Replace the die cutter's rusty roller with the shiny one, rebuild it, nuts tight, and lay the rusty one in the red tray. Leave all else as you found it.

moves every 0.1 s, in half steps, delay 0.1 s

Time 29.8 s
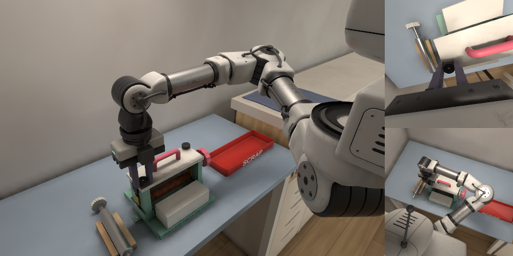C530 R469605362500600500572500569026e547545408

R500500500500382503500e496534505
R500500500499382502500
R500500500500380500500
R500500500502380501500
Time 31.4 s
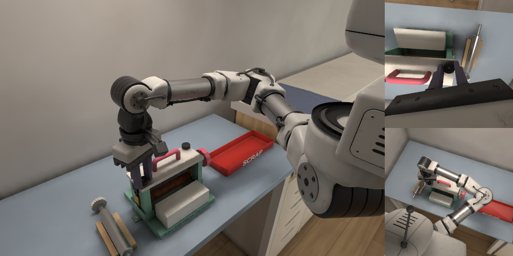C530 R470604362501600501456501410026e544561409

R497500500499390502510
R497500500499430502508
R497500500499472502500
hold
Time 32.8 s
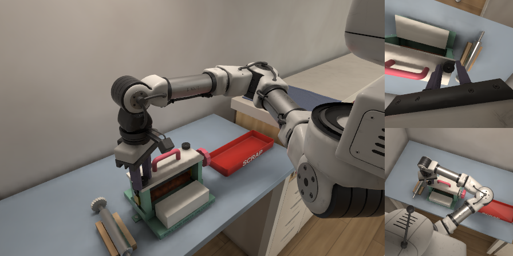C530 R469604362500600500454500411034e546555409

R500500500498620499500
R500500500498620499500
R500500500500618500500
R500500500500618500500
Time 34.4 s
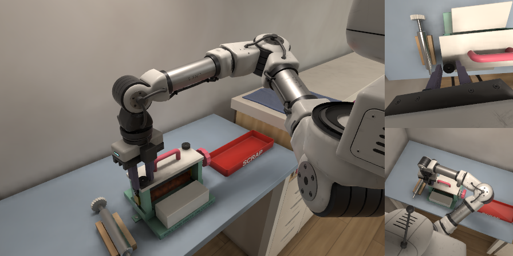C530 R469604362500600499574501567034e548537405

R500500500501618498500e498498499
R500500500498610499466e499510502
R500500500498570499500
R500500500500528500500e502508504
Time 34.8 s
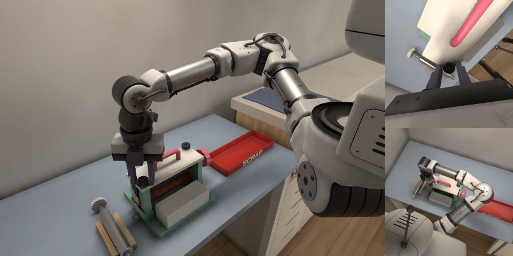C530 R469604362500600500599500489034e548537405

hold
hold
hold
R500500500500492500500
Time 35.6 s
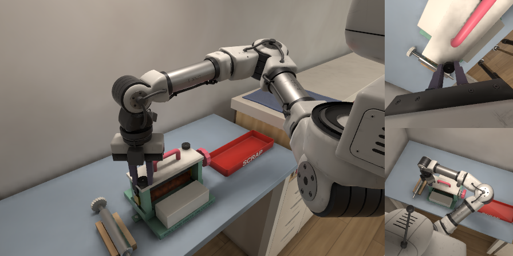C530 R469604362500600500599500512026e548541407

R500500500502382501500
R500500500499382502500
R500500500499380502500
R500500500500380503500
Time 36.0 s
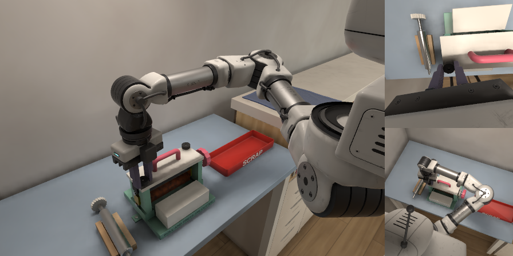C530 R469604362501600500556500583026e547548408

R500500500500382503500
R500500500499382502500e495534503
R500500500499382502500
R500500500499382502500
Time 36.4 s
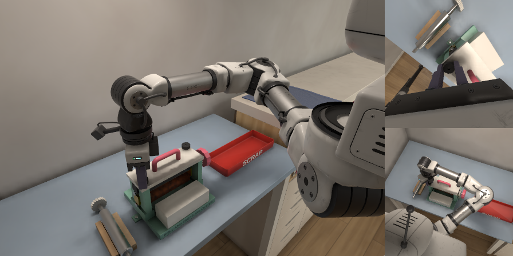C530 R469604362500600500472500596026e546554409

R500500500500380500500
R499500502500380500500
R499500502502382501500
R499500502500382503500e504504501
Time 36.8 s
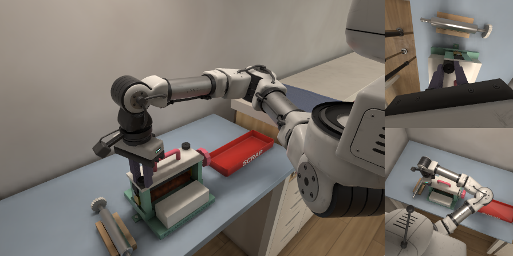C530 R469604362500600500408500540026e545559409

R499500502500380503500e507490501
R499500502500380503500
R499500502500382503500
R499500502500382503500
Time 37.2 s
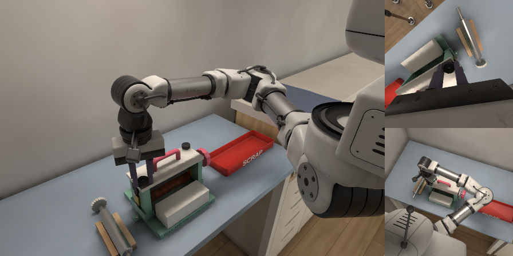C530 R470604362501600500411501455026e545559409

R499500502500382503500e507488501
R497500500500380503500
R497500500500380503500
R497500500500390503510
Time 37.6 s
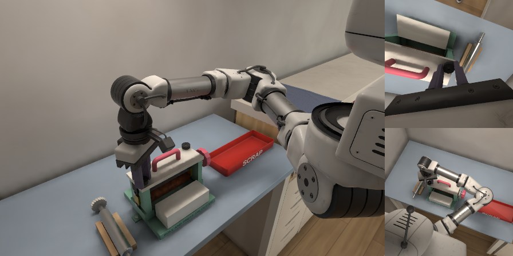C530 R470604362501600500476500403026e545559409

R497500500500430503509
hold
R497500500499496502500
hold
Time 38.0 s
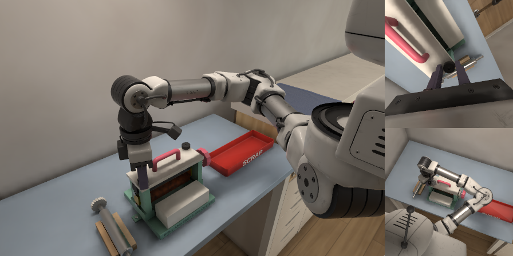C530 R469604362500600500529500404035e544561409

hold
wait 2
R501500498
hold
hold
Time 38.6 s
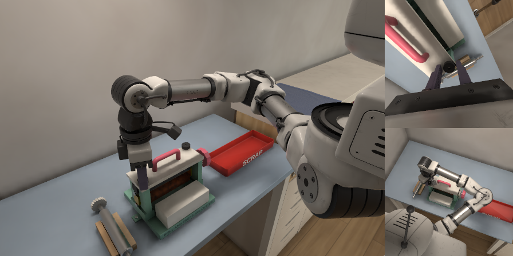C530 R469604362500600500529500404035e545562409

hold
R500500500500548500500
R500500500500596500500
R500500500498616499500
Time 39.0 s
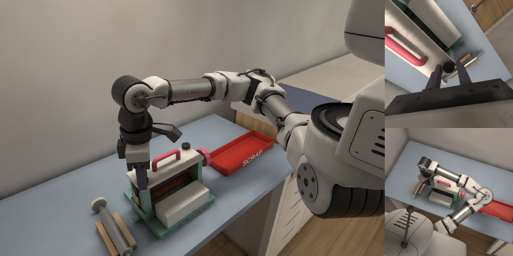C530 R469604362500600500506500400035e545561409

R500500500498618499500
R500500500498620499500
R502500501500620500500
R502500501500618500500
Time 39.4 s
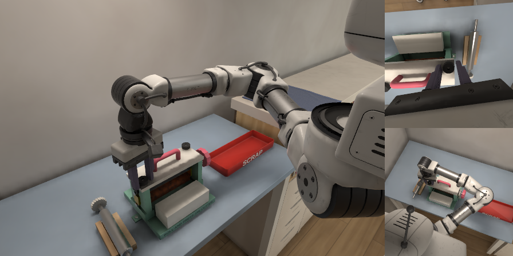C530 R469604362500600500428500431035e546556409

R500500500498618499500
R500500500498618499500
R500500500498618499500
R500500500498620499500
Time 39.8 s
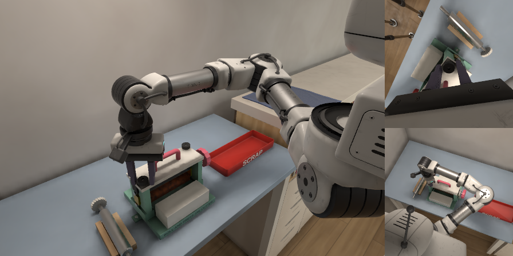C530 R469604362500600500401500511035e547550408

R500500500500620500500
R500500500500618500500
R500500500498618499500
R500500500498618499500
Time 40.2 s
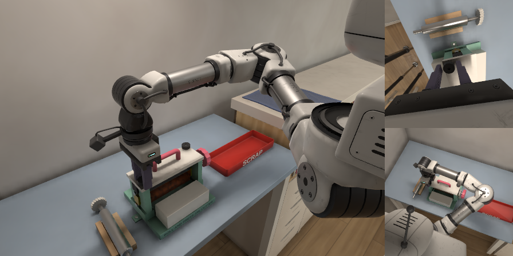C530 R469604362500600500444500583035e548543407

R500500500500618500500
R500498500500618500500e500490497
R500500500498620499500e499502502
R500502500498620499500e500492497
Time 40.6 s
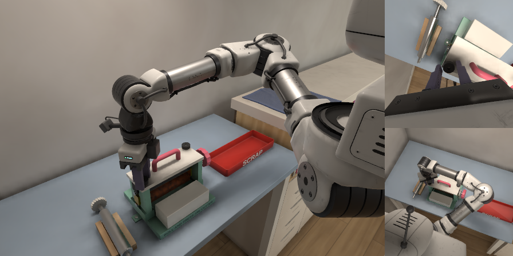C530 R469604362500600500528500596035e548537405

R500500500500618497500e499504502
R500498500500618500500
R500500500500618500500e500500500
R500500500498620499500e499506502
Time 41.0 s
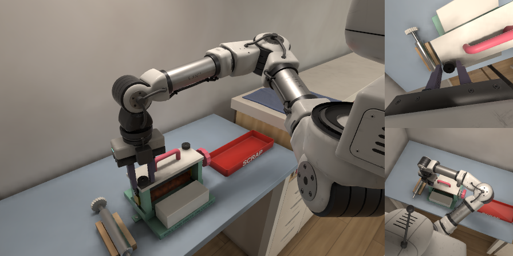C530 R469604362500600500592500540035e548537405

R500500500498612499466
R500500500500570500500
R500500500500526500500
hold
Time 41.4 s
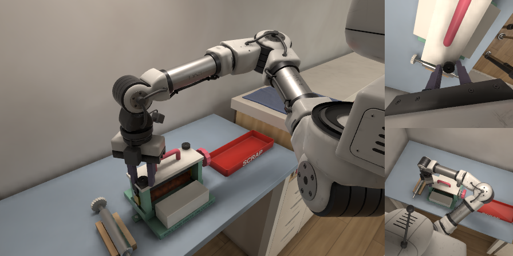C530 R469604362499600500597501478035e548535405

hold
hold
R500500500500492500500
R500500500500452500500
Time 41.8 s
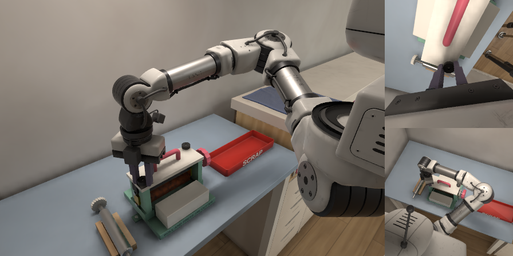C530 R469604362500600500597500478024e548535405

R500500500500408500500
R500500500502386501500
R500500500502382501500e496542512
R500500500502380501500
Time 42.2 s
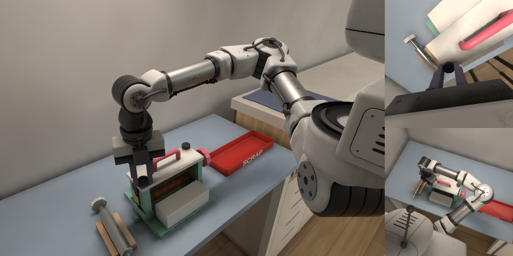C530 R469604362500600500591500542024e548540406

R500500500502380501500
R500500500502380501500
R500500500500382503500
R500500500500382503500
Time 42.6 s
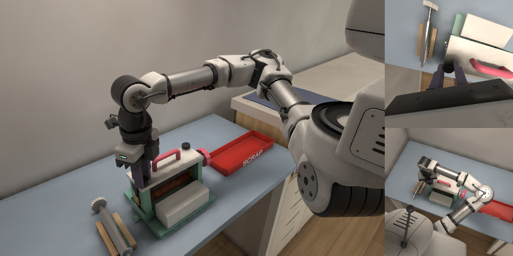C530 R469604362501600500525500597024e547547408

R500500500500380503500e496534505
R500500500500380503500
R500500500500382503500
R500500500500382503500
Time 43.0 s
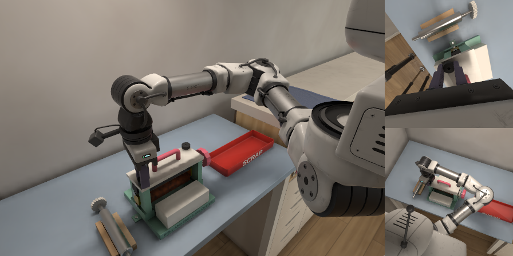C530 R469604362500600500442500582024e546553409

R498500499500382503500
R498500499500380503500e496528502
R498500499500380503500
R500500500500382503500
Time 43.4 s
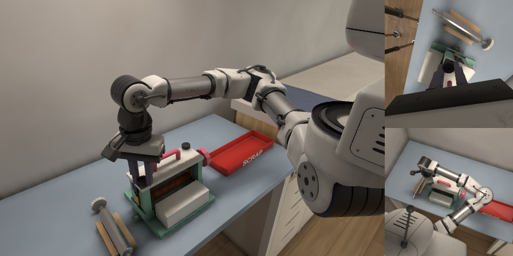C530 R469604362501600500400501508024e545558409

R500500500500382503500e506488499
R500500500500380503500
R498500499500380503500
R498500499499382502500
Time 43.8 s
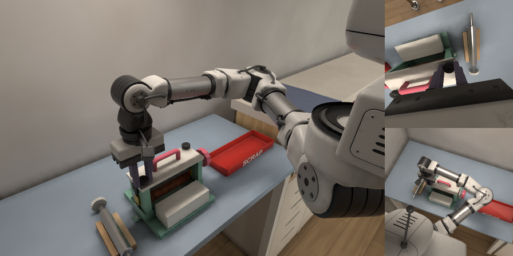C530 R469604362500600501430501429024e545558409

R498500499499382502500e504496501
R500500500499380502500e506484499
R500500500499388502510
R500500500499430502500
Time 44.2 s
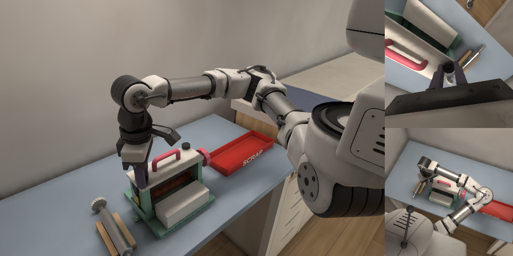C530 R469604362500600500509500400024e545558409

R500500500499474502500
hold
hold
hold
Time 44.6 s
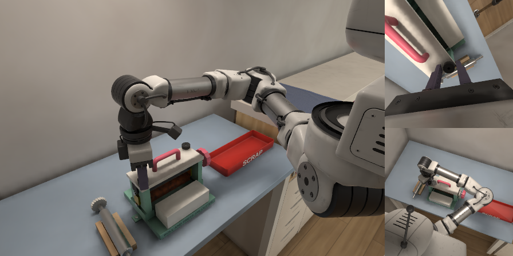C530 R469604362500600500529500404034e545560409

hold
hold
R500500500500548500500
R500500500500596500500
R500500500498614499500
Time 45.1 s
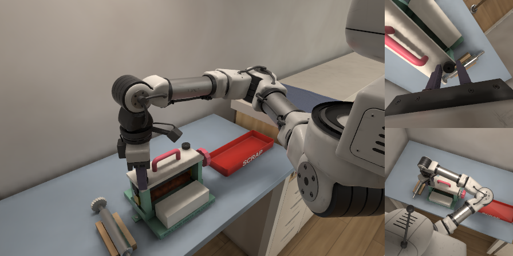C530 R469604362500600500506500400034e545559409

R500500500498616499500
R500500500500616497500
R500500500498616499500
R500500500500616500500
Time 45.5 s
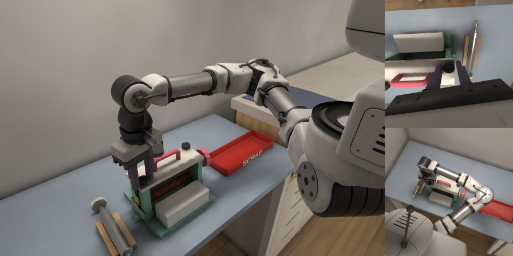C530 R469604362500600500429500429034e546554409

R500500500500618500500
R500500500500618500500
R500500500498616499500
R500500500498616499500
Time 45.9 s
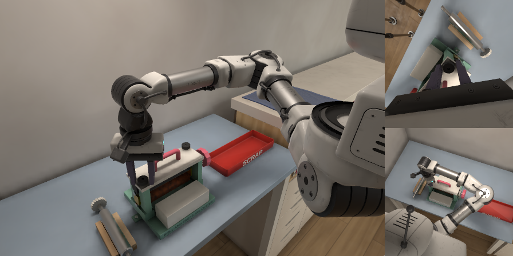C530 R469604362500600500400500508034e547548408

R500500500500616500500
R500500500500616500500
R500500500498616499500
R500500500498616499500
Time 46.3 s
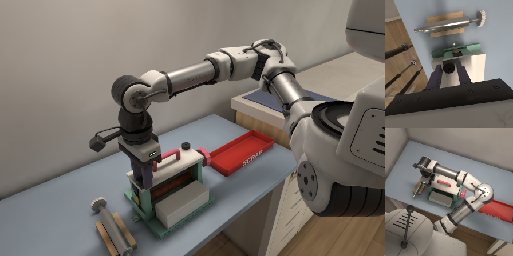C530 R469604362500600500440500580034e548541407

R500500500500616500500e503490497
R502500501500618500500e501498498
R500500500498618499500e501494498
R500500500498616499500e500502500
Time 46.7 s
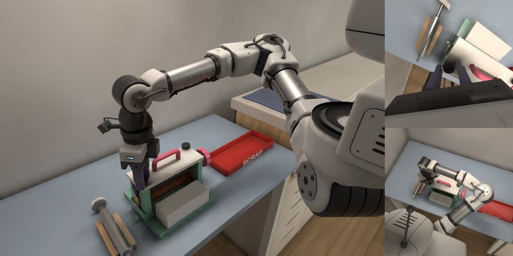C530 R469604362500600500522500598034e548537405

R500500500500616500500
R500500500501616498500e499504502
R500498500500608497466e497508503
R500500500498570499500
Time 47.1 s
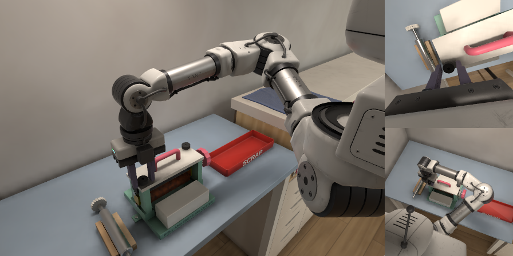C530 R469604362500600500588500548034e548536405

hold
hold
R500500500500492500500
R500500500502452501500
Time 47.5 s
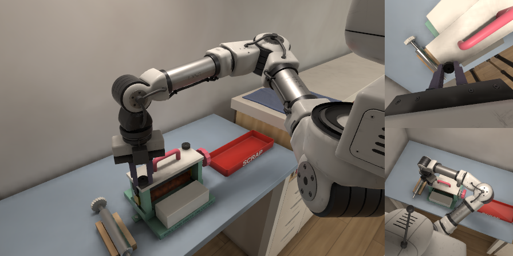C530 R469604362500600500596500530024e548537405

R500500500502408501500
R500500500500388500500
R501500498500384500500e498538512
R501500498500384503500
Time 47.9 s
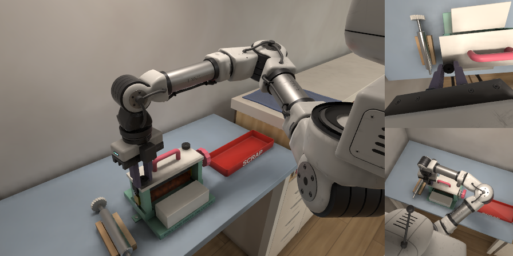C530 R469604362501600500558500581024e548541407

R501500498500384503500
R500500500502384501500
R500500500502382501500
R500500500502382501500e493534505
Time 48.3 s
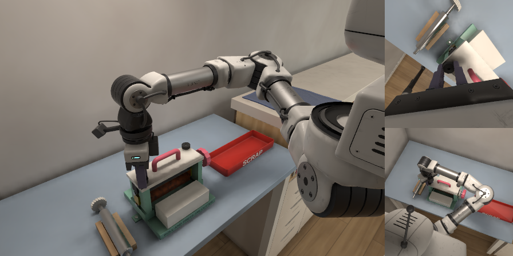C530 R469604362500600500477500597024e547548408

R500500500502384501500
R500500500500384503500
R500500500500384503500
R500500500500382503500
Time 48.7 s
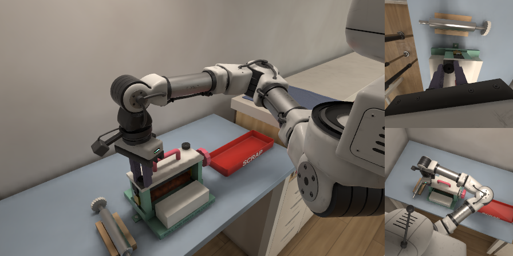C530 R469604362501600500411500546024e546554409

R500500500500382503500
R500500500500384503500e500528503
R500500500500384503500
R500500500499384502500e503494500
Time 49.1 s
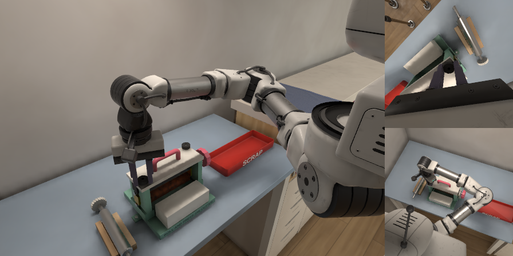C530 R470604362501600500407501463024e545559409

R500500500499384502500
R500498500499384502500
R498496499499382502500
R498494499499382502500
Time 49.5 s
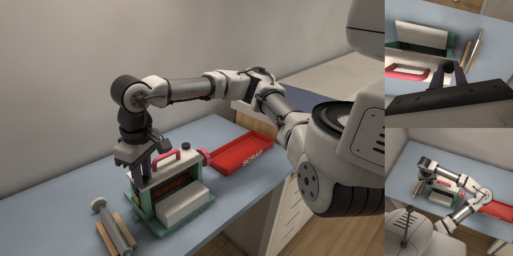C530 R470604362501600501467501406024e545560409

R500496500499392502500
R500498500500432500500
R500500500500474500500
hold
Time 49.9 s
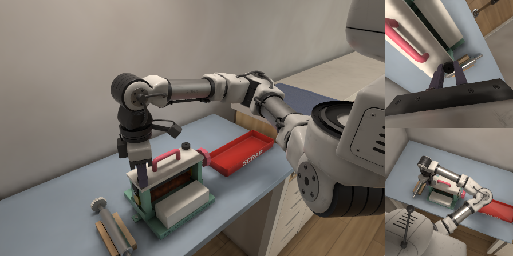C530 R469603362500600500528500404024e544563409

hold
R502484501500504500500
R506470502500510500500e513460500
R521474506500528500500e530442498
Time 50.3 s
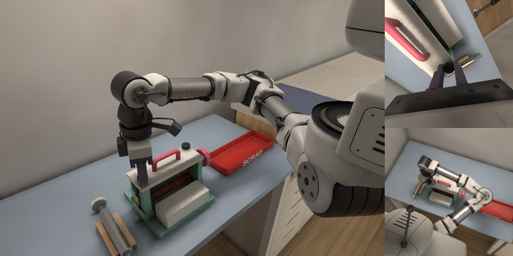C530 R470601362500600500527500404024e544562409

R536486509500548500500e548456501
R554496513500572500500
R564504516498588499500
R569510517498594499500
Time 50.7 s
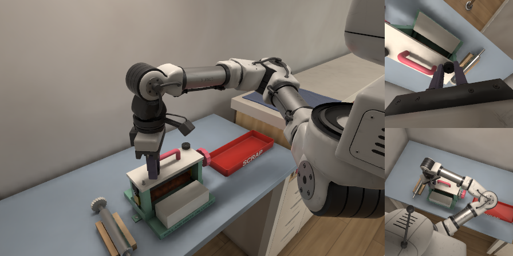C530 R479598364500600500486500401024e554553409

R567516516498590499500
R554534513500574500500
R541554510500556500500
R525568504498534499500
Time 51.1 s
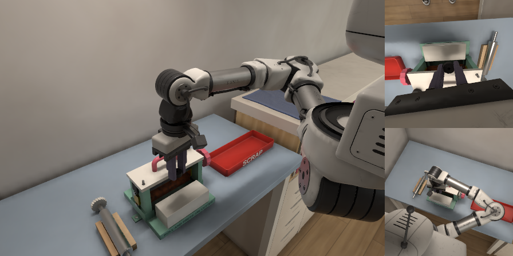C530 R491604367499600500433500426024e570551408

R513572503498518499500
R504570501
R501560498
R501540498502500501500
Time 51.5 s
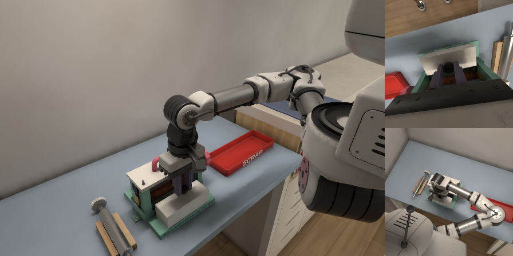C530 R494619368500600500424500435024e575558408

R500518500
R500506500
hold
hold
R500504500498500499518
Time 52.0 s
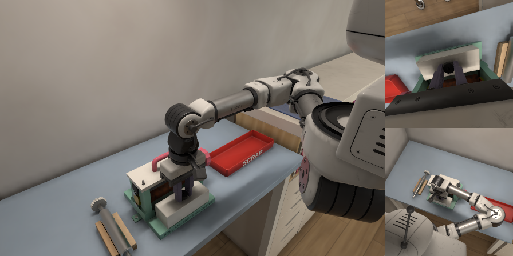C530 R494623368500600500424500435024e575560409

hold
hold
hold
hold
